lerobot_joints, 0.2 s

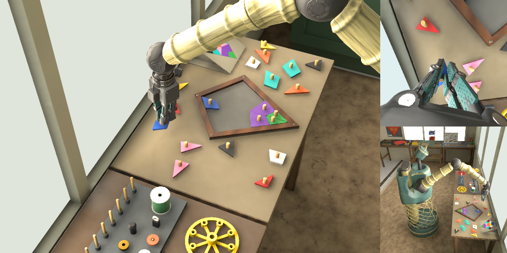R joints 132 4 -4 82 0 -49 122, 872 -300 82, 1 0 -100, -79 61 -1, 11. Torso joints 480. Base. Camera 522 787 1281, 16 -65 -74, -97 -23 -2
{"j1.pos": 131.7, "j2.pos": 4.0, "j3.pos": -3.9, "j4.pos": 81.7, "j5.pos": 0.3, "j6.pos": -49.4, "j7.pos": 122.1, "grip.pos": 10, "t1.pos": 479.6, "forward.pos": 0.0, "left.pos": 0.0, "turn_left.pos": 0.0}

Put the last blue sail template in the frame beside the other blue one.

{"j1.pos": 132.9, "j2.pos": 9.0, "j3.pos": -1.6, "j4.pos": 83.5, "j5.pos": -6.4, "j6.pos": -48.9, "j7.pos": 105.7, "grip.pos": 6, "t1.pos": 479.6, "forward.pos": 0.0, "left.pos": 0.0, "turn_left.pos": 0.0}
